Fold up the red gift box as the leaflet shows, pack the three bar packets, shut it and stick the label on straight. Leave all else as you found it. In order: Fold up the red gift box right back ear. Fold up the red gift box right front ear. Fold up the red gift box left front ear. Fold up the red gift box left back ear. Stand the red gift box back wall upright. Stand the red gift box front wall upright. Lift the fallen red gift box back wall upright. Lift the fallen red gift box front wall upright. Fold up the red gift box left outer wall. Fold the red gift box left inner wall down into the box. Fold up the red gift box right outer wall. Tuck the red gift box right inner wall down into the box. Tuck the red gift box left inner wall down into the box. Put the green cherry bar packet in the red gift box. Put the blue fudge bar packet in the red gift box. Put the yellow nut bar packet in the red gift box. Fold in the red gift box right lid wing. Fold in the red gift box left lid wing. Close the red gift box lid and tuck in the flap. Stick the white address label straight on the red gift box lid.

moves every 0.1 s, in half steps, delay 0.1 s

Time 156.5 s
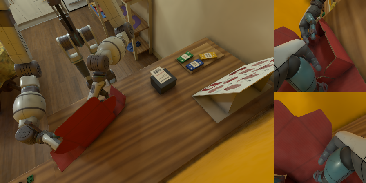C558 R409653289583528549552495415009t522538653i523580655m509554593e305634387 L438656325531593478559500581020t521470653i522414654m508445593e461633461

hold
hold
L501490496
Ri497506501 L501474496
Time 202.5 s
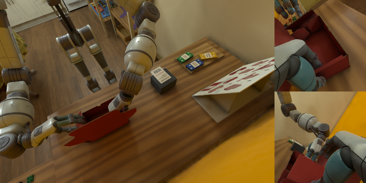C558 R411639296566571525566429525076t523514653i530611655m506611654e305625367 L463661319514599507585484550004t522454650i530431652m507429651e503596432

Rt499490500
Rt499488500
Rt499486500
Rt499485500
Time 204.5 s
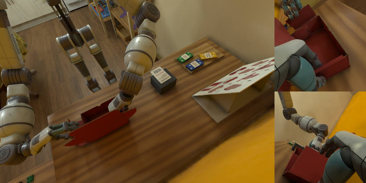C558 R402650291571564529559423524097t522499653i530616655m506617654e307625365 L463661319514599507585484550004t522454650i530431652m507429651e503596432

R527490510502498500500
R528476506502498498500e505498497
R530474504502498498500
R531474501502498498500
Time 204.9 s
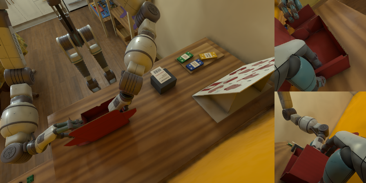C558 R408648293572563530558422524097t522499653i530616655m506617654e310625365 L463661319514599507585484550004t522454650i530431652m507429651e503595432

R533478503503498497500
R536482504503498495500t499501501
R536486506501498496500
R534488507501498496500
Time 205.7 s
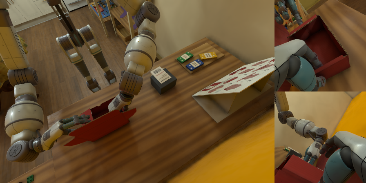C558 R420640295573560533554420524100t521496653i530616655m506617654e316626364 L463661319514599507585484550004t522454650i530431652m507429651e503595432

Rt499506501
hold
Rt500501500i500497500m500497500
R503504497502502498500t500507501m500498500
R501506496502504498500t500507501
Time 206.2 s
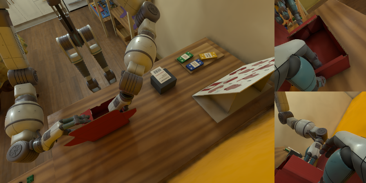C558 R420640295573560533554420524098t522497653i530615655m506615654e317626364 L463661319514599508585484550004t522454650i530431652m507429651e503595432

Rt500508501i500498500m500499500
R500506498500500500500
R500508498498500502500i500498500m500498500
R500510498t499506500i500498500m500498500
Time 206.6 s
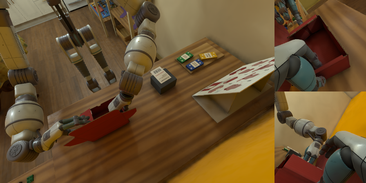C558 R419641295574559532555420524093t522500654i530613655m506614654e316626365 L463661319514599508585484550004t522454650i530431652m507429651e503595432

R497508497502500500500t499506500m500498500
R497508497502500498500t499506500i500498500m500498500
R497508495502500498500t500506500i500497500m500497500
R497510497t500505500i500497500m500497500
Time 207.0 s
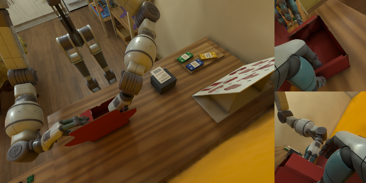C558 R419642295574560532555420523086t522504653i530610655m506612654e316626365 L463661319514599508585484550004t522454650i530431652m507429651e503595432

R497508497t500505500i500497500m500497500
R499510496t500505500i500497500m500497500
R499510496498500502500t500505500i500497500m500497500
R500510498499500504500t500505500i500496500m500496500
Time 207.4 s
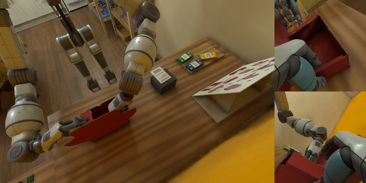C558 R418643294574559532554419523077t522509653i530606655m506608655e316626364 L463661319514599507585484550004t522454650i530431652m507429651e503595432

R500510498497500507500t500505500i500496500m500496500
R502510498496500509500t500505500i500496500m500496500
R502510498495500513500t500505500i500496500m500496500
R502510498495500513500t500504500i500496500m500496500
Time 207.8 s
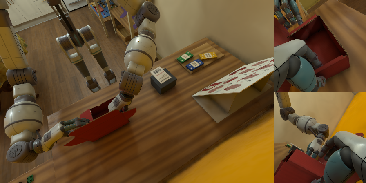C558 R418645294571564530559423525067t522514653i530602655m506603655e315625364 L463661319514599508585484550004t522454650i530431652m507429651e503595432

R502512498495500513500t500504500i500496500m500496500
R504514499495500513500t500504500i500496500m500496500
R504514499493498516500t500505500i500496500m500496500
R504514499492498520500t500505500i500496500m500496500
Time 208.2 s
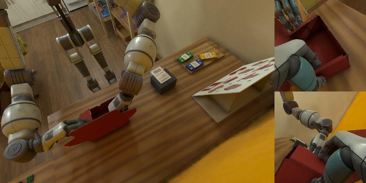C558 R418647294564572528566430528058t521519653i530597655m506598655e313624363 L463661319514599508585484550004t522454650i530431652m507429651e503595432

R504516499489496525500t500505499i500496499m500496499
R506518499488496527500t500505499i500496499m500496499
R508516500488496527500i500497500m500496500
R506518501489498525500t500503500i500498500
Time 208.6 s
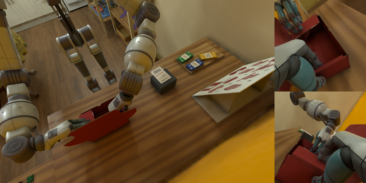C558 R418650294550584523576445535048t522524653i530592654m506594654e310622360 L463661319514599508585484550004t522454650i530431652m507429651e503595432

R506518501489498523500i500498500m500497500
R504520501491496523500t500502500i500498500
R504520499490496521500t500503500i500497500m500497500
R501518496492498518500
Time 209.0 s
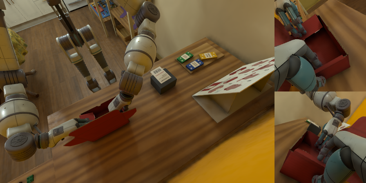C558 R418654295535592517583461541043t522526653i530589654m506591654e309620356 L463661319514599508585484550004t522454650i530431652m507429651e503595432

R499516496493498516500t500503500i500498500m500497500
R499510496493498514500t500503500i500497500
R497508497493498514500t500503500m500497500
R497506497493498514500
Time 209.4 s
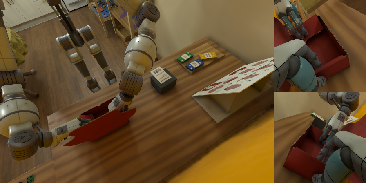C558 R417657294525596512586472544038t522530653i530588654m506589654e309618354 L463661319514599507585484550004t522454650i530431652m507429651e503595432

R497506497495500513500t500502500i500496500m500496500
R497506497496500509500t500502499m500496499
Rt500502499i500495499
R497502497498500502500t500502500m500496499
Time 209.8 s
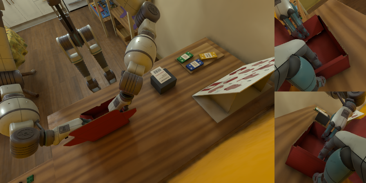C558 R417657294517598509587481545033t522533652i529586655m506587655e309616352 L463661319514599507585484550004t522454650i530431652m507429651e503595432

hold
hold
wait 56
R497506497
R497512497500500502500
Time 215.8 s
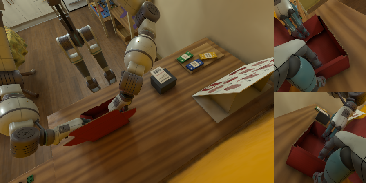C558 R417657294517598508587481545031t522534652i529585654m506586654e308616352 L463661319514599507585484550004t522454650i530431652m507429651e503595432

R495516497
R496518499499500504500
R498518498497500507500t500502500i500497500
R500518498494500512500i500496500
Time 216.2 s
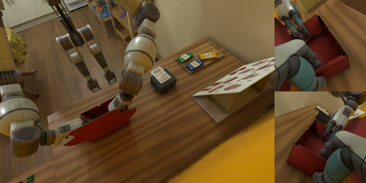C558 R416659294516598508588482545030t522534652i529585654m506585654e308616352 L463661319514599507585484550004t522454650i530431652m507429651e503595432

R502516498493500514500t500503499
R502514498493500516500t500503499i500495499m500497499
R500512498493500516500t500504499i500495499
R500512498493500516500t500505499i500492498m500495499
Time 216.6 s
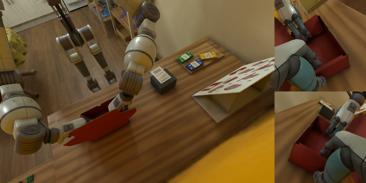C558 R417661295508600504589491546026t522537652i529584654m506585654e309615351 L463661319514599507585484550004t522454650i530431652m507429651e503595432

R500512498491500516500t500505499
R502510498491500516500t500505499i500493499m500496500
R502508498493500516500t500506499i500493499m500496500
R502508498493500516500t500507499i500493499m500496500
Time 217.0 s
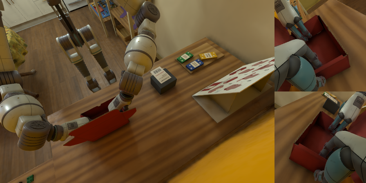C558 R417661295497600498589503546019t522540651i529580653m506581653e310614349 L463661319514599507585484550004t522454650i530431652m507429651e503595432

R502510498493500516500t501509498i500492499m500496500
R502510498493500514500t501510497i500492498m500495499
Rt501512497i500491498m500495499
Rt501513496i500491498m500495499
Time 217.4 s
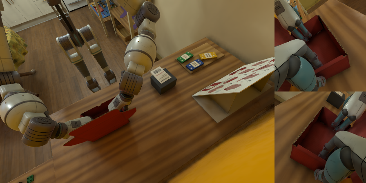C558 R417662294487599493588514545014t522542651i530577653m506578653e312613347 L463661319514599507585484550004t522454650i530431652m507429651e503595432

Rt501514496
Rt501515495i500490497m500495498
Rt501516495i500490497m500494498
Rt501517494i500489496
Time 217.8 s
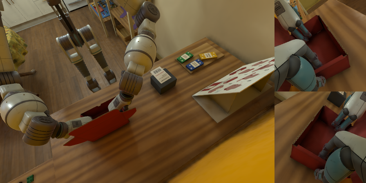C558 R416662294486599492588516545012t523543651i530575654m506576653e312612346 L463661319514599507585484550004t522454650i530431652m507429651e503595432

hold
Rt501519494i499488496m500494498
hold
Rt501516495i499490497
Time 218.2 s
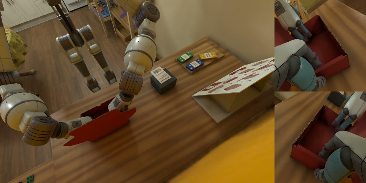C558 R416662294486599492588516545010t522544651i530574653m506575653e312612346 L463661319514599507585484550004t522454650i530431652m507429651e503595432

Rt501506498i500496499m500498499
Rt500499500i501500500m501500500
Ri501500500m500501500
Rt500499500i500501500
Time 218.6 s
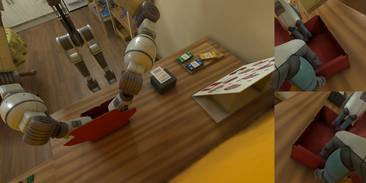C558 R416662294486599492588516545012t522543652i530575654m506576654e312612346 L463661319514599507585484550004t522454650i530431652m507429651e503595432

Rm500501500
hold
Ri500500499
Rt500500501
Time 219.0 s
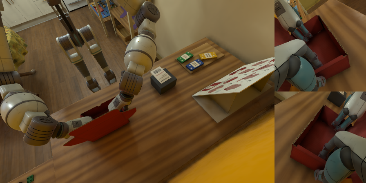C558 R417662294486599492588516545016t522541652i530577654m506578654e312613346 L463661319514599507585484550004t522454650i530431652m507429651e503595432

Rt501514496i500490497m500495498
Rt503527490i499481494m500491496
Rt503532486i499479492m500489495
Ri500482493m501491497
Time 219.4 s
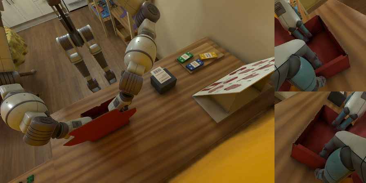C558 R416663294486599492588516545007t522545651i529573653m506574652e312613346 L463661319514599508585484550004t522455650i530431652m507429651e503595432

Ri500482493
Rm501492498
Ri499482493m500492497
Rt504527488
Rt504528488
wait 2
R506506501
R504510501 L498520500500502500500
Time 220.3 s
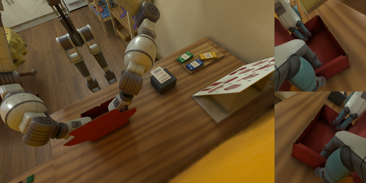C558 R416663294486599492588516545004t522547651i529571653m506572652e312612346 L463661319514599508585484550004t522454650i530431652m507429651e503595432

R504514499 L502508498500506500500
R502518500 L505496495500510500500t502479492i499511495m500503499
R502518500 L505494493t501493498i500504499m500501500
R502518500 Lt500501500i500501500m500500499
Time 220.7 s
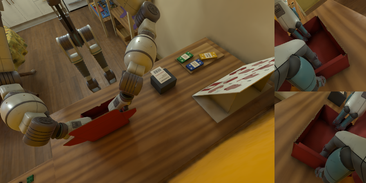C558 R416663294487599492588515545003t522547650i529571653m506572652e312613347 L463660319514599507587484546004t522454650i529430652m506429651e503595432

Li501500500
R500518500500500502500 Lt500501499m500499499
Li500500499m500499500
Lt500502500i500498500m500497501
